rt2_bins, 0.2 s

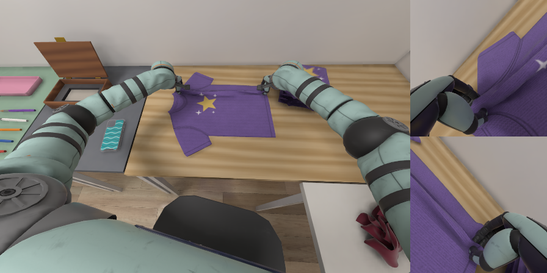R 701 -89 10, 0 0 -100, 98 21 0, 5, tips 14 36 100, 17 51 102, 4 55 102. L 621 288 11, 0 0 -100, -98 -21 0, 3, tips 14 -37 99, 17 -51 103, 4 -54 103. Base. Head 15 52. Camera 146 20 538, 45 16 -88, 25 -97 -4

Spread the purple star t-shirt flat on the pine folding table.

0 128 128 128 128 128 128 255 127 124 132 128 130 130 128 128 129 128 128 128 128 128 128 255 127 132 132 129 126 130 128 129 128 128 128 128 128 128
